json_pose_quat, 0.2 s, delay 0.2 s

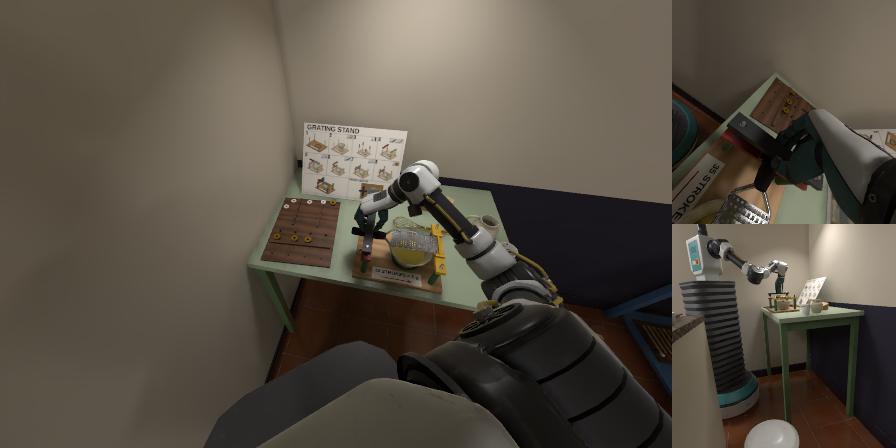R 426 -331 1011, -1 2 -100, 55 83 1, 20, tips 16 29 124, 20 64 125, 4 63 125, -13 62 121, -28 61 109. Base. Head -26 49. Camera 62 -40 1548, 59 -28 -75, -43 -90 0
{"arm": {"position": [0.426, -0.331, 1.011], "rotation": [0.008, -0.289, -0.957, -0.009], "gripper": 0.020, "thumb": [0.016, 0.029, 0.124], "index": [0.020, 0.064, 0.125], "middle": [0.004, 0.063, 0.125], "ring": [-0.013, 0.062, 0.121], "little": [-0.028, 0.061, 0.109]}, "base": [0.000, 0.000, 0.000], "head": [-0.449, 0.849]}

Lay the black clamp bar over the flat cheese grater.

{"arm": {"position": [0.425, -0.331, 0.999], "gripper": 0.006, "thumb": [0.018, 0.056, 0.114], "index": [0.020, 0.048, 0.120], "middle": [0.004, 0.057, 0.122], "ring": [-0.013, 0.059, 0.120]}}
